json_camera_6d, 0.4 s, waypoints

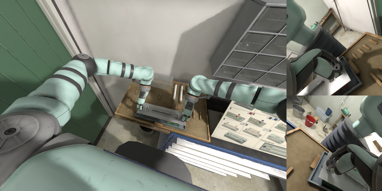R 236 126 553, 0 61 79, -45 71 -54, 17, tips 13 24 104, 20 53 105, 5 54 105. L -14 68 597, 1 61 79, 22 -77 60, 17, tips 14 -23 104, 20 -52 105, 5 -53 105. Base. Head 18 52. Camera 1560, 0 -61 -79
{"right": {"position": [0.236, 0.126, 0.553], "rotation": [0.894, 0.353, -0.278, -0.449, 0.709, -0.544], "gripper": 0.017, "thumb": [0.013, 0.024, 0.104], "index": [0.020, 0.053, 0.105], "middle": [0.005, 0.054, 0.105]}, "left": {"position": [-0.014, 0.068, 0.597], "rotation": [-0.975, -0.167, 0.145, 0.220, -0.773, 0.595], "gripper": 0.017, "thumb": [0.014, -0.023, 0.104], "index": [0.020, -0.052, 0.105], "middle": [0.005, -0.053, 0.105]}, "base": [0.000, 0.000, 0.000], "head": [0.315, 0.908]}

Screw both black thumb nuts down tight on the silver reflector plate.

{"right": {"position": [0.237, 0.127, 0.553], "rotation": [0.269, 0.762, -0.589, -0.963, 0.213, -0.165], "gripper": 0.002, "thumb": [0.014, 0.040, 0.099], "index": [0.019, 0.045, 0.103], "middle": [0.005, 0.046, 0.102]}, "left": {"position": [-0.013, 0.068, 0.596], "rotation": [-0.480, -0.695, 0.535, 0.878, -0.381, 0.292], "gripper": 0.002, "thumb": [0.014, -0.038, 0.100], "index": [0.019, -0.045, 0.103], "middle": [0.005, -0.046, 0.102]}, "base": [0.000, 0.000, 0.000], "head": [0.314, 0.908]}
